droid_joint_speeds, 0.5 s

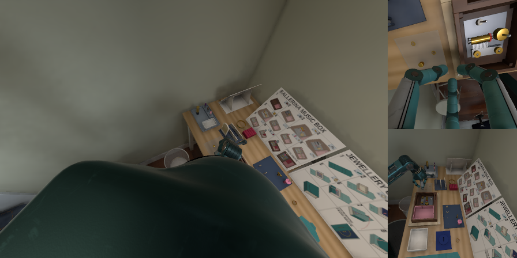R joints 7 -10 125 12 -78 163, 375 -16 873, 0 -1 -100, -98 -20 1, 20, tips 0 -18 152, 16 9 152, -16 9 152. Torso joints 730. Base. Camera 88 30 1607, 43 22 -88, 45 -89 0

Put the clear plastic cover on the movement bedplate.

[-0.35, 0.24, -0.47, 0.18, 0.15, -0.32, 0.86, 0.000, 0.000, 0.000, 0.000, 0.000, 0.000, 0.000, 0.000, 0.000, 0.000, 0.000, 0.000, 0.000]
